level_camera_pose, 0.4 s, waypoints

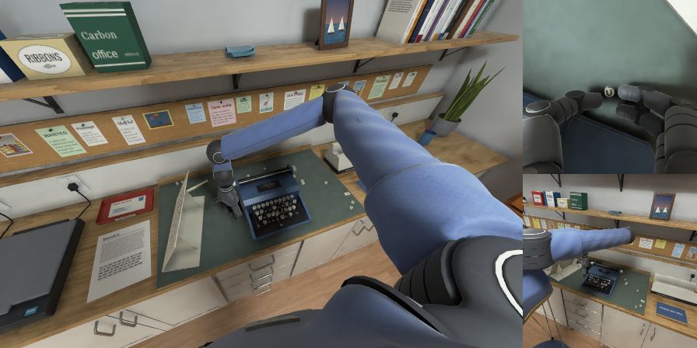R -146 767 498, 0 100 -1, -68 1 73, 19, tips 0 -21 159, 15 20 160, -15 20 160. Base. Head -20 45. Camera 802, 0 71 70, 100 0 0
R463692375500600499432501573019t500500500i500500500m500500500 B500500500 E500500

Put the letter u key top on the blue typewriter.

R464693375500600499432501573019i500500501
